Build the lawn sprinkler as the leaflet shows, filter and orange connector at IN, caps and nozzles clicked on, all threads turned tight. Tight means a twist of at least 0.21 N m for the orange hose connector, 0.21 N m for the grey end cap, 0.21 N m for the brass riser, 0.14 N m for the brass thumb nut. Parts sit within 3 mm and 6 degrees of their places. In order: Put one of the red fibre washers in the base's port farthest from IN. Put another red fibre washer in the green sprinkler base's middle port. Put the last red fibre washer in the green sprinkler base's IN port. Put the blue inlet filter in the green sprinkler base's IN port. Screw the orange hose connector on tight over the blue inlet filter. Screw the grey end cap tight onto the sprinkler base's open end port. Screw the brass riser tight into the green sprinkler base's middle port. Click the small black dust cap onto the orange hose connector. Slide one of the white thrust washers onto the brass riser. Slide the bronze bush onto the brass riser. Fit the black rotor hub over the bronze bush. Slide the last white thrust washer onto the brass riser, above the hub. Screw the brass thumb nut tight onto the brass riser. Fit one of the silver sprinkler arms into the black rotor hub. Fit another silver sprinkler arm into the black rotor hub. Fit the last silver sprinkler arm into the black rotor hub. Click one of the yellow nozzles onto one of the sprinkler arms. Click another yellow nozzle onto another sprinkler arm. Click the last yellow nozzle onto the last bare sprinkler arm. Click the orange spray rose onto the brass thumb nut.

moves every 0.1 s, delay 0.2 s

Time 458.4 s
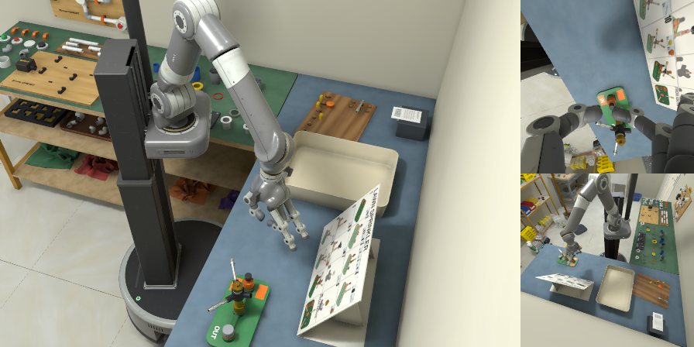C545 R508799500493599493575501434014t500480658i530622659m500517661r470624657e461670564

R528501554505497496500
R528502554504497497500
R528502555504497497500
R528502555504497496500
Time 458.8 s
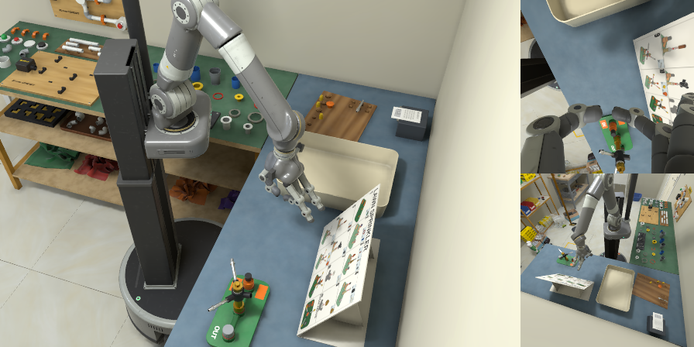C545 R521799524499600498579499438014t500480658i530622659m500517661r470624657e460667572

R527503555504497495500
R527504554504497496500e504500506
R527504554503497496500e507502504
R528505554503497496500
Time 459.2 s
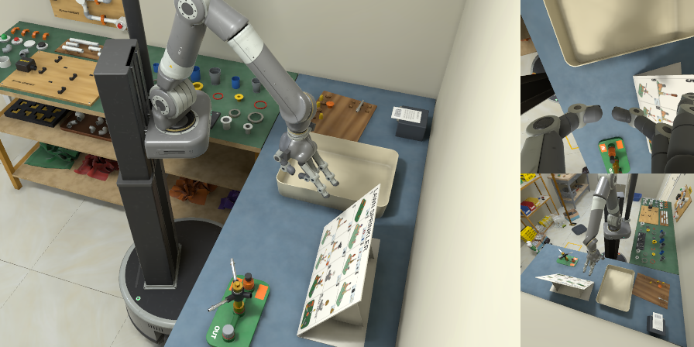C545 R533800549504600503582498442014t500480658i530622659m500517661r470624657e462667577

R527505555504496495500
R528506555504496495500
R527506554504497495500
R527507554503497495500
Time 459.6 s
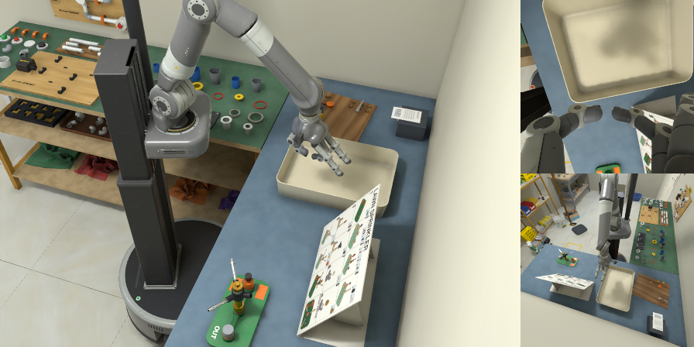C545 R546802573510599508584496446014t500480658i530622659m500517661r470624657e466668580

R527507554503497495500
R527507554503497495500
R527508554503497496500
R527509554503498497500
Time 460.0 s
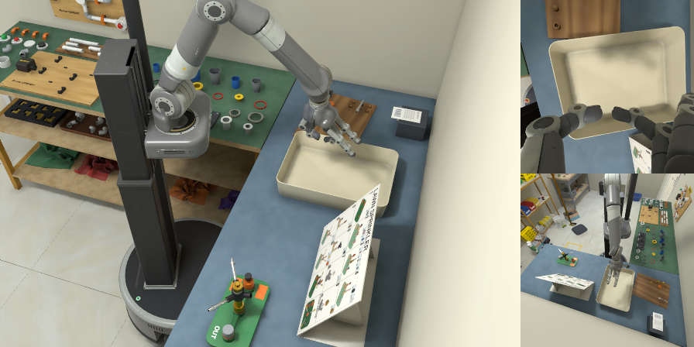C545 R558805597516598513586493450014t500480658i530622659m500517661r470624657e475671584

R528509554502499497500
R528509554501499498500
R527510554
R528511553
